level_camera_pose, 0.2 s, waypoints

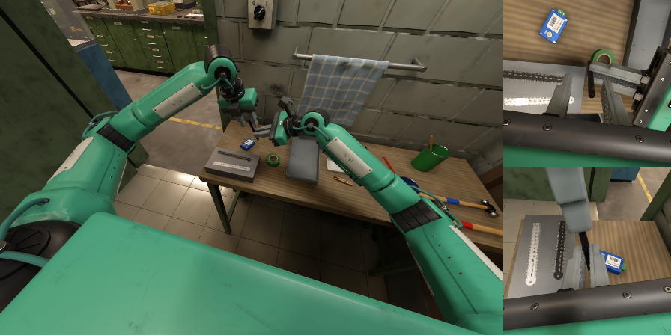R 21 408 488, -80 49 35, 25 -26 93, 7. L -10 359 484, 31 93 18, 92 -25 -30, 36. Base. Camera 1359, 0 78 62, 100 0 0
R505602372420549535525474593007 L497590371531593518592475470036 B500500500

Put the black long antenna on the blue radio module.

R505602372420549535525474593000 L498590371
